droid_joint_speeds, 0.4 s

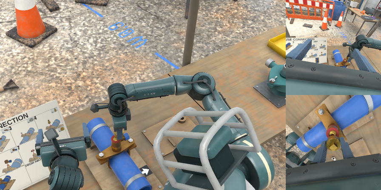R joints 113 4 -98 76 -66 89 2, 455 49 235, 0 1 -100, 93 -37 0, 35. L joints 25 98 44 124 -72 72 30, 330 291 535, 90 -33 -29, -35 -94 -1, 110. Torso joints 342. Base. Camera -317 457 1327, 58 -39 -71, -54 -84 2

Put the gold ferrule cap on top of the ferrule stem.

[-0.03, -0.12, -0.03, -0.15, -0.03, 0.01, -0.03, 1.00, 0.00, 0.00, 0.00, 0.00, 0.00, 0.00, 0.00, 0.00, 0.000, 0.000, 0.000, 0.000]
